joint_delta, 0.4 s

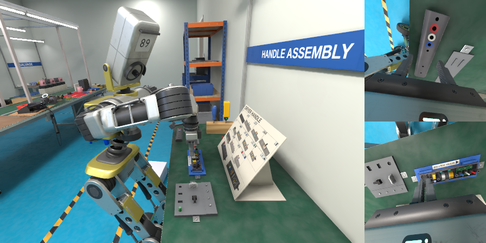R joints 107 8 -109 110 -79 69 -97, 319 27 105, 0 0 -100, -25 97 0, 7. L joints 103 136 -115 134 86 -82 -78, 151 411 43, 5 -23 -97, 97 23 0, 62. Torso joints 336. Base. Camera 466 -655 524, -25 90 -35, 97 25 -4

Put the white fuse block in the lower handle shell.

R448455463457448466515494 L500500500500501500499500 B500500500
